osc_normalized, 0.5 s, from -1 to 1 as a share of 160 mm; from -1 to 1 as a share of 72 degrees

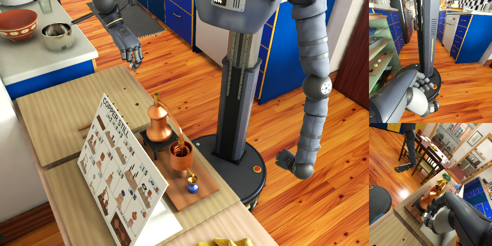R 378 -230 1111, 0 0 -100, 26 97 0, 7, tips 16 36 124, 24 58 125, 6 57 126, -10 43 56, -22 42 51. L 113 366 654, -58 21 -79, 33 94 1, 37, tips 15 -21 124, 21 -72 126, 4 -73 125, -13 -73 121, -28 -75 109. Base. Camera 1127 414 1758, -62 -36 -70, -50 87 0

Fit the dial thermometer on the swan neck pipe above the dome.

[0.082, 0.258, 0.088, 0.004, 0.004, 0.282, 1.00, 0.000, 0.000, 0.000, 0.000, 0.000, 0.000, 0.000, 0.000, 0.000, 0.000, 0.000, 0.000, 0.000, 0.000, 0.000, 0.000, 0.000, 0.000, 0.000, 0.000, 0.000, 0.22, 0.000, 0.000, 0.000, 0.000, 0.000, 0.000, 0.000, 0.000, 0.000, 0.000, 0.000, 0.000, 0.000, 0.000, 0.000, 0.000, 0.000, 0.000]
